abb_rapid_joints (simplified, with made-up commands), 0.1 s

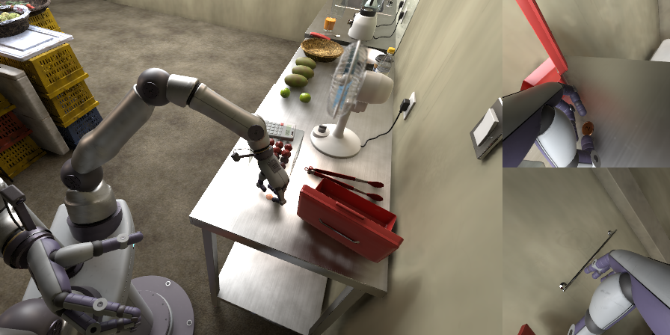R joints -76 -14 134 100 -108 7, 276 -221 299, 97 7 -23, 8 -100 1, 106, tips 16 -12 136, 28 115 137, 5 116 138, -18 116 134. L joints -11 40 81 10 37 -53, 598 122 1, -1 1 -100, -59 80 1, 13, tips 17 -27 114, 25 -76 114, 5 -36 98, -11 -31 88. Camera 406 -412 729, 15 67 -73, 99 -15 6
T_ROB_R: MoveAbsJ [-76.1,-13.7,134.4,100.2,-108.4,7.2], v10, fine, tool0;
T_ROB_R: g_MoveTo 105.6;
T_ROB_R: Set_thumb [16.4,-12.2,135.7];
T_ROB_R: Set_index [28.4,114.7,137.3];
T_ROB_R: Set_middle [5.5,115.8,137.9];
T_ROB_R: Set_ring [-17.6,115.8,133.9];
T_ROB_L: MoveAbsJ [-10.7,40.3,81.1,9.8,37.0,-53.2], v10, fine, tool0;
T_ROB_L: g_MoveTo 13.3;
T_ROB_L: Set_thumb [17.4,-26.6,113.8];
T_ROB_L: Set_index [25.4,-76.4,114.1];
T_ROB_L: Set_middle [5.5,-36.4,98.4];
T_ROB_L: Set_ring [-10.9,-30.6,88.2];

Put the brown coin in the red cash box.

T_ROB_L: MoveAbsJ [-10.5,40.6,81.5,10.1,36.1,-53.8], v60, fine, tool0;
T_ROB_L: g_MoveTo 13.0;
T_ROB_L: Set_thumb [17.4,-26.5,113.7];
T_ROB_L: Set_index [25.1,-76.4,114.0];
T_ROB_L: Set_middle [5.5,-36.5,98.5];
T_ROB_L: Set_ring [-11.0,-30.5,88.3];
